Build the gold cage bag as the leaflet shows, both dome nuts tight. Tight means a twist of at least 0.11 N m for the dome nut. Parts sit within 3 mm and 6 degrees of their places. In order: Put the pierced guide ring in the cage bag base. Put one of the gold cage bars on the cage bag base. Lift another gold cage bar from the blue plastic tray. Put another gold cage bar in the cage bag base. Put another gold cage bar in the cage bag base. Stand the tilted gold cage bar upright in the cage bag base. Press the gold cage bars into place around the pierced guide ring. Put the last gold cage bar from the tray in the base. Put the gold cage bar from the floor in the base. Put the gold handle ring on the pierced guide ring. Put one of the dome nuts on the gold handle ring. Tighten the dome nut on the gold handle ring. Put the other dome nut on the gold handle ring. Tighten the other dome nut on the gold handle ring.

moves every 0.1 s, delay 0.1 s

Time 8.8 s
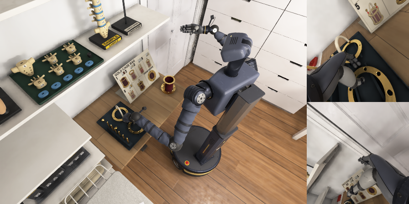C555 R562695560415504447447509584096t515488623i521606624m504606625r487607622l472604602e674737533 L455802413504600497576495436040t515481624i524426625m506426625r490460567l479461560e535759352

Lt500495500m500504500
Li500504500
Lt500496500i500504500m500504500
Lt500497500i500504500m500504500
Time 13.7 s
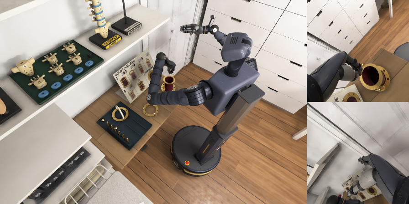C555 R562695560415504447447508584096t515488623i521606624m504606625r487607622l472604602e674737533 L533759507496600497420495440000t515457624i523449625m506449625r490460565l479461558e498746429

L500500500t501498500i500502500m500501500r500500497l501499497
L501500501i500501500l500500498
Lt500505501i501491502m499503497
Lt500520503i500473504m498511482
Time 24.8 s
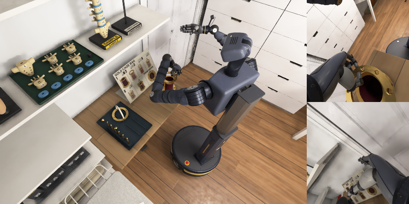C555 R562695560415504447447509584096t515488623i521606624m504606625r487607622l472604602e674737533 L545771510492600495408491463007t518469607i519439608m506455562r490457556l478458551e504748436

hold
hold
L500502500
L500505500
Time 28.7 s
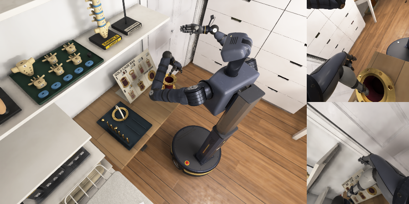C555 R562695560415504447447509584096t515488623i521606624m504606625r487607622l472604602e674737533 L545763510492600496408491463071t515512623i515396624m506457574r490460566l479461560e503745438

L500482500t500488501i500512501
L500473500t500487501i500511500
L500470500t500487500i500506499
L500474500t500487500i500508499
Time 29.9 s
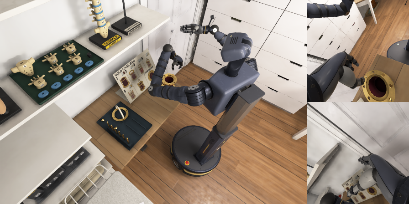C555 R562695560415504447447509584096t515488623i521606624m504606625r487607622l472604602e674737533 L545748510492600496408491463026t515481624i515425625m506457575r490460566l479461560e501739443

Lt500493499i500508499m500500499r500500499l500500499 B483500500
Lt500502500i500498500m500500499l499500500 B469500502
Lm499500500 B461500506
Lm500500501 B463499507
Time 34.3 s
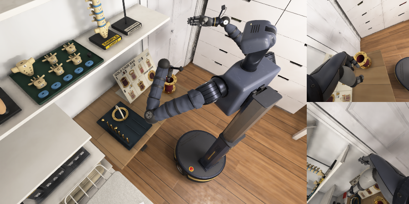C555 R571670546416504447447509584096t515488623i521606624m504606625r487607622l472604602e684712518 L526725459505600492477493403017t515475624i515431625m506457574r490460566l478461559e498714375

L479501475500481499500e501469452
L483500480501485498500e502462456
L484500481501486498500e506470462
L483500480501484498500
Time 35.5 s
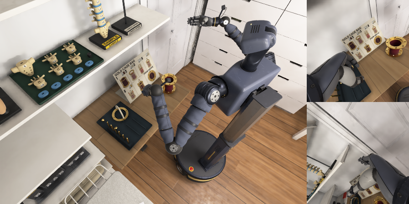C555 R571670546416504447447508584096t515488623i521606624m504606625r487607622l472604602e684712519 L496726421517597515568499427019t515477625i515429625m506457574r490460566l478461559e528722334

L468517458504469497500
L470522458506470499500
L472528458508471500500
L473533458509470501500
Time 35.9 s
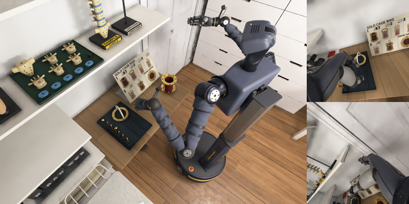C555 R571670546416504447447509584096t515488623i521606624m504606625r487607622l472604602e684712519 L483734403511595530593501463019t515477625i515429625m506457574r490460566l478461559e546731332

L473538458509470502500
L473541458509470502500
L474543459509471502500
L474544460509471502500
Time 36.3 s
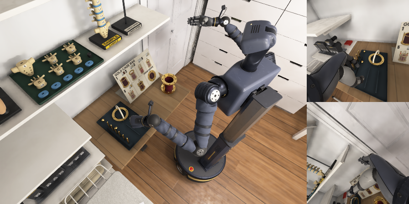C555 R571670546415504447447508584096t515488623i521606624m504606625r487607622l472604602e684712519 L471749384492590544600505507019t515477625i515429625m506457574r490460566l478461559e566740338

L475544462509471502500
L476542464509472502500
L480535472507477502500
L486526481505483501500
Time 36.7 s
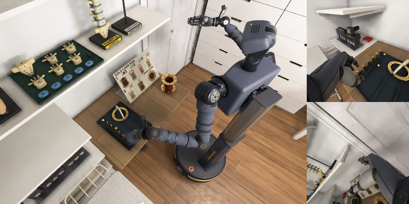C555 R571670546415504447447509584096t515488623i521606624m504606625r487607622l472604602e684712519 L460765367470583547588505546019t515477625i515429625m506457574r490460566l478461559e574748352

L492516491503490500500
L497507498
hold
hold
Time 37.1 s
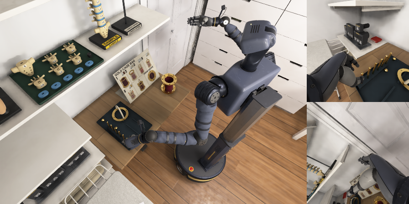C555 R571670546415504447447509584096t515488623i521606624m504606625r487607622l472604602e684712519 L457770363464581547582504557019t515477625i515429625m506457574r490460566l478461559e573751358

hold
hold
L498507503501500501500t500494500i500503501
L497512504502500502500
L497514504503500502500t500494500i500504500
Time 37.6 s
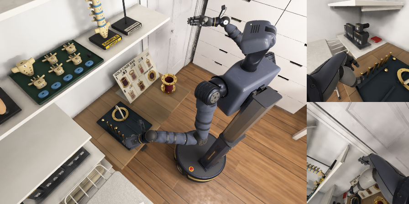C555 R571670546415504447447509584096t515488623i521606624m504606625r487607622l472604602e684712519 L456772364464581547582504557018t515476625i515430625m506457574r490460566l478461559e573751359

L497512504503500502500t500495500i500507500
L498508503t500496500
Lt500495500i500506500
Lt500495500i501507500
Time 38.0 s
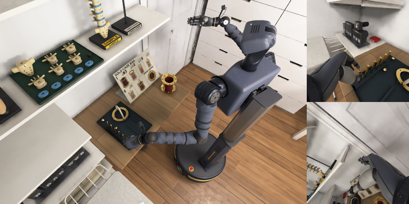C555 R571670546415504447447509584096t515488623i521606624m504606625r487607622l472604602e684712519 L455777365462578550582504557007t515468625i515436626m506457574r490460566l478461559e574752361

Lt500495500i501507500
Lt500495500i501507500
Lt500498499i500503499
Lt500494498i501507498m500500498r500500499l501500499
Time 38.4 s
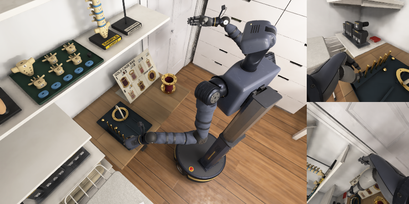C555 R571670546415504447447509584096t515488623i521606624m504606625r487607622l472604602e684712519 L455776365462578550582504557000t515464625i516442627m506457574r490460566l478461559e574752361

Li501506497m500500497r500500497l501500497
Lt501492498i501507498m500500497
L500498500t501493498m500500497r500500497
L499488502499500500500m500500497r500500497l500499498
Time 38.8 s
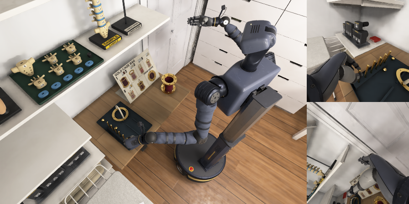C555 R571670546415504447447509584096t515488623i521606624m504606625r487607622l472604602e684712519 L455777365462578550582504557000t515464625i516443626m506457572r490460563l479461557e573752361

L499477505497500499500
L501472513496502498500m500499498r500499498
L505472522497505498500
L510474535499508499500
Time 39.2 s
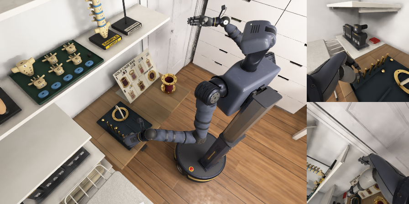C555 R571670546415504447447508584096t515488623i521606624m504606625r487607622l472604602e684712519 L455769368463580547583505556000t515464625i516443626m507456569r490460561l479460555e571752361

L515477544500511500500
L517479549500512500500e500500502
L517479549500512500500e496497493
L517479549500512500500e491492478
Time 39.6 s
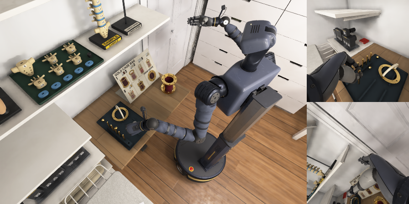C555 R571670546415504447447509584096t515488623i521606624m504606625r487607622l472604602e684712518 L460759386471581551590505544000t515464625i516443626m507456568r490459560l479460555e571753362

L518480549500512500500e484487467
L519481549501513499500e480488474
L520484549501514499500e480495492
L522486550501513500500e484501507
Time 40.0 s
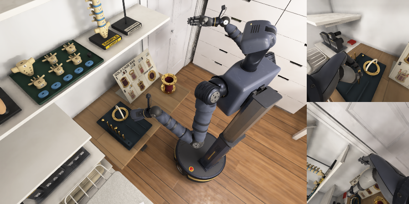C555 R571670546415504447447508584096t515488623i521606624m504606625r487607622l472604602e684712518 L468750407480581555596505528000t515464625i516443626m507456568r490459560l479460555e565749353

L524488551500511500500e486505515
L526491550500511500500e488505518
L528494548500511500500e490505519
L530495547501511500500
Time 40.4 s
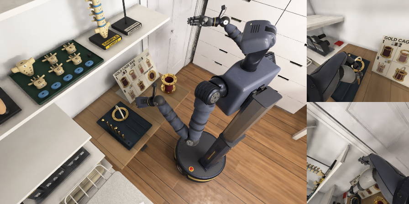C555 R571670546415504447447509584096t515488623i521606624m504606625r487607622l472604602e684712518 L478745429490581557599505511000t515464625i516443626m507456568r490459560l479460555e559750358

L531495546501511500500
L533495545500512500500
L535495544500513499500
L536495544500513499500
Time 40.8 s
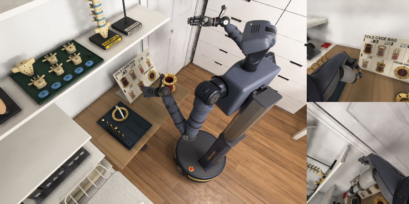C555 R571670546415504447447509584096t515488623i521606624m504606625r487607622l472604602e684712518 L491743449499581558600505494000t515464625i516443626m507456568r490459560l479460555e557753367

L536495543500512500500
L537496542500512500500e496503524
L537495542501512500500e488500520
L538495540501512500500e483498519
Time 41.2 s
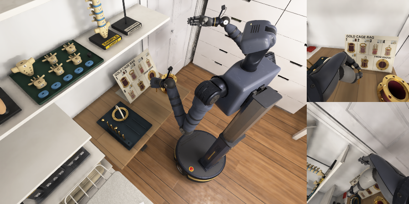C555 R571670546415504447447509584096t515488623i521606624m504606625r487607622l472604602e684712518 L506741468510581557597505477000t515464625i516443626m507456568r490459560l479460555e554754378

L539496539500513499500e489499524
L541496538500512499500e489497526
L542495538501511500500e488496526
L543495536500511500500e485494526
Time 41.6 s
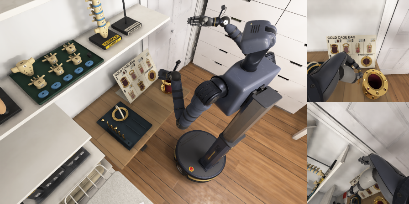C555 R571670546415504447447509584096t515488623i521606624m504606625r487607622l472604602e684712518 L523739486520581555591504460000t515464625i516443626m507456568r490459560l479460555e549753388

L543495534500512499500e487493528
L537496529500510499500e490494525
L530498523501508500500e488493520
L518502514501505500500e490495509
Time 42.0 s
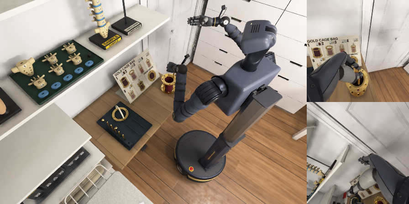C555 R571670546415504447447509584096t515488623i521606624m504606625r487607622l472604602e684712518 L541738501529581551584504446000t515464625i516443626m507456568r490459560l479460555e543751399

L506506505
L500508499
L499508498
hold
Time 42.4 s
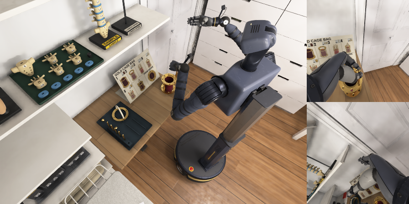C555 R571670546415504447447509584096t515488623i521606624m504606625r487607622l472604602e684712518 L545740504531581550582505442000t515464625i516443626m507456568r490459560l479460555e541750401

hold
L500500501
hold
hold
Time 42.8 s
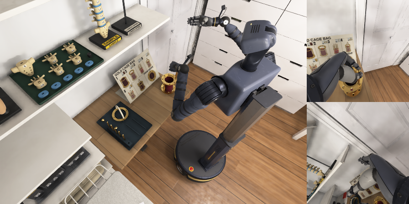C555 R571670546415504447447509584096t515488623i521606624m504606625r487607622l472604602e684712518 L545741504531581550582505442000t515464625i516443626m507456568r490459560l479460555e541750400

L501500499501500501500
L501500499503500502500
L501501499504500502500
L501501499503500502500
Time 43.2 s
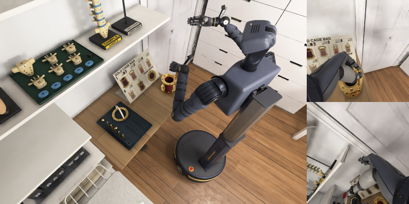C555 R571670546415504447447509584096t515488623i521606624m504606625r487607622l472604602e684712518 L545741504530580552581507442000t515464625i516443626m507456568r490459560l479460555e542750399

hold
hold
hold
L501500500500501499500
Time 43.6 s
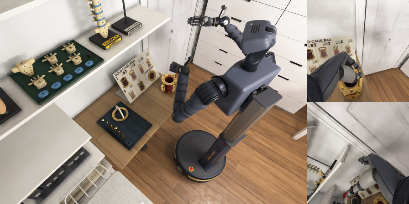C555 R571670546415504447447509584096t515488623i521606624m504606625r487607622l472604602e684712518 L546741504528580554581510443000t515464625i516443626m507456568r490459560l479460555e542751397

L501500499500501498500
hold
hold
hold
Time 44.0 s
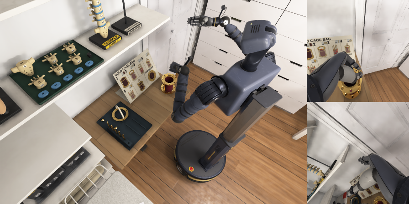C555 R571670546415504447447509584096t515488623i521606624m504606625r487607622l472604602e684712518 L546742504530579553581509442000t515464625i516443626m507456568r490459560l479460555e542751397

L500502500503500501500t501494499l500500499
L500504500504500502500t501495499i501506498
L500506499503500502500l501500500
L500507499m500501501r500500501l500500501
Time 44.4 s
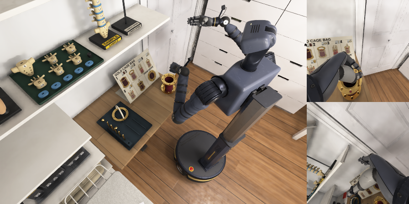C555 R571670546415504447447509584096t515488623i521606624m504606625r487607622l472604602e684712518 L546742504529578556581511442000t515464625i516443626m507456568r490459560l478460554e543751394

L500509499i500505499
L500511500
L500520500t501495499m500500501
L500528500t499498499i500503499r500500501l501500501
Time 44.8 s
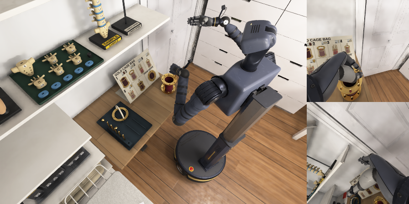C555 R571670546415504447447508584096t515488623i521606624m504606625r487607622l472604602e684712518 L546746504528577557581513442000t516461624i516446626m507457569r490459561l478460555e544752392

L500533499t499498499
L500533499e504501486
L500527500t500498500
L500520500
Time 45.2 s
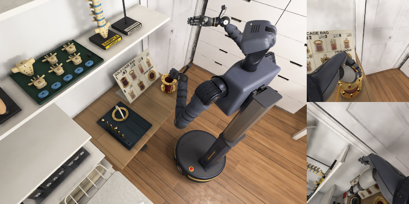C555 R571670546415504447447509584096t515488623i521606624m504606625r487607622l472604602e684712518 L546759504528577557581513442000t515460624i517448625m507456569r490459562l479460556e546753386

L500514500
L500511500
L500507500
Li500502499
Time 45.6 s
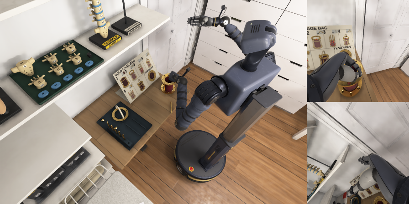C555 R571670546415504447447509584096t515488623i521606624m504606625r487607622l472604602e684712518 L546766504528577557581513442000t515460624i516447625m507456570r490459562l479460556e547753384

hold
hold
Lt500500499i500501500m500500501r500500501
Lt499507500i499493501m500500502r500500502l500500501
Lt500514500i499485500m500500504r500501503l500501503
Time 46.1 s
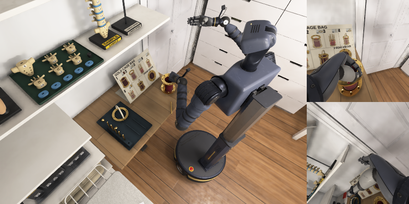C555 R571670546415504447447509584096t515488623i521606624m504606625r487607622l472604602e684712518 L546767504528577557581513442000t515460624i516447625m507456570r490459562l479460556e548753384

Lt500515501i499483500m500500504r500501503
Lt500511500i499488500l500501502
hold
hold
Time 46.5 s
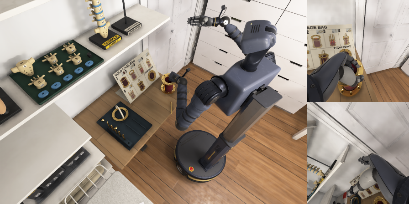C555 R571670546415504447447509584096t515488623i521606624m504606625r487607622l472604602e684712518 L546767504528577557581513442016t515475624i515431625m507456574r490460566l479461559e548753384

hold
L497495496500499500500
L493487489500497499500
L483485476500494499500
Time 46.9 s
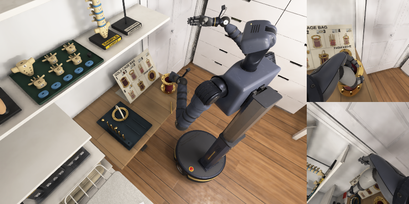C555 R571670546415504447447509584096t515488623i521606624m504606625r487607622l472604602e684712518 L545766504528577557581513443019t515477624i515430626m507456574r490460566l479461559e548753383

L472488461500490499500e496495465
L464491449500487499500e496492454
L461492445500486499500e498489450
L460494445500486499500e499485450
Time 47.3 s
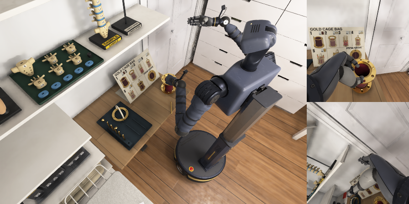C555 R571670546416504447447509584096t515488623i521606624m504606625r487607622l472604602e684712518 L535760488521577560588512454019t515477624i515430626m507456574r490460566l479461559e547751370

L461495446500487499500
L461497446500486499500
L460498446500485499500
L460499446500485499500e511477458
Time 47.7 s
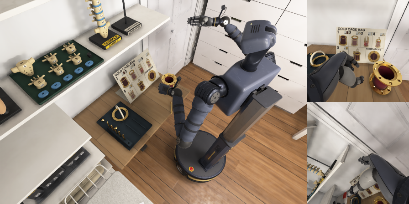C555 R571670546416504447447509584096t515488623i521606624m504606625r487607622l472604602e684712518 L518758465510577564596510473019t515477624i515430626m507456574r490460566l479461559e548744349

L461501445500485499500e512475461
L460501445500485500500e514475465
L460501446500485499500e515476469
L460501446499485499500e515477474
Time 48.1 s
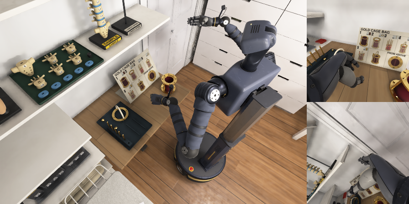C555 R571670546416504447447509584096t515488623i521606624m504606625r487607622l472604602e684712518 L502758441497576565599509494019t515477624i515430626m507456574r490460566l479461559e553733332

L460501445499485499500e515479478
L461501445500485499500e515482482
L461502446500484499500e513486487
L461504447500484500500e510490491
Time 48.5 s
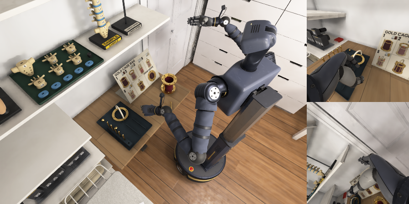C555 R571670546415504447447509584096t515488623i521606624m504606625r487607622l472604602e684712518 L485758417485577563599507515019t515477624i515430626m507456574r490460566l479461559e559723322

L461508447500485500500
R500500500 L461513448500486499500
L462517448499486499500
L463519449499486499500e498501501
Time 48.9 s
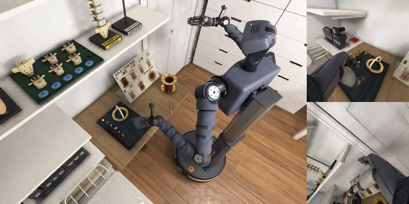C555 R571670546415504447447509584096t515488623i521606624m504606625r487607622l472604602e684712518 L468761394473577558593505536019t515477624i515430626m507456574r490460566l479461559e562720319

L464519451500486499500e494502503
L469517459500488500500e493504504
L477512469499491500500e494505504
L487507482499495500500
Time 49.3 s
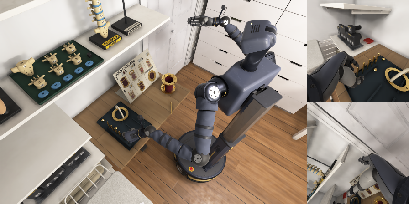C555 R571670546415504447447508584096t515488623i521606624m504606625r487607622l472604602e684712518 L453769373464577552585504553019t515477624i515430626m507456574r490460566l479461559e560720319

L495503493
L499500499500499500500
hold
hold
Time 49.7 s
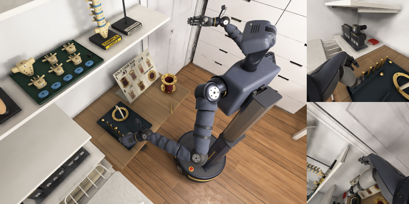C555 R571670546415504447447509584096t515488623i521606624m504606625r487607622l472604602e684712518 L450771368461577550582504557019t515477624i515430626m507456574r490460566l479461559e559721320

L498506503t500495500i500506500
L495511507
L494513509499500499500i500506500
L494511508t500496500i500506500
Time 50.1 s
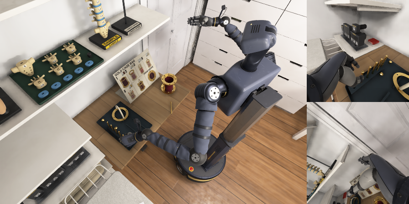C555 R571670546415504447447508584096t515488623i521606624m504606625r487607622l472604602e684712518 L449773370461577550582504557014t515473624i515434626m507456574r490460566l479461559e558723322

L497507505i501506500
L499502502t500497501i501506500
Lt500497500i501506500
Lt500496500i501506500
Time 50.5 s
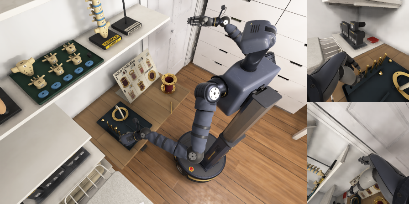C555 R571670546415504447447509584096t515488623i521606624m504606625r487607622l472604602e684712518 L447776372462578549582504557006t515470624i516441626m507456574r490460566l479461559e556725324

Lt500494500i501506500
Li501505499
Lt500497499i500505498
L500498500t500496498i500507497m500500497r500499498l500499498
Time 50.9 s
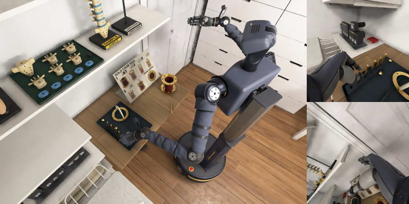C555 R571670546415504447447509584096t515488623i521606624m504606625r487607622l472604602e684712518 L447776372462578549582504557001t515466625i517445627m507456574r490460566l479461559e556725324

L499488501499499499500t500495498r500500497l501500497
L499477504497500499500t500492498i501507498m500500497l501500497
L503472511497502499500m500500497r500500497l500500498e490484490
L509472520498505499500
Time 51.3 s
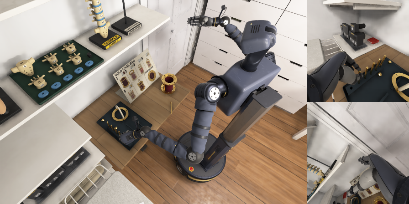C555 R571670546415504447447509584096t515488623i521606624m504606625r487607622l472604602e684712518 L447771372462579548582504557000t515467625i516446626m507456572r491460563l479461557e555723323

L517474531499508499500i501508498m500500497l500499498
L524477540499510499500t501494498r499499498
L527478545500512500500e493493498
L527478545500512500500e490493499
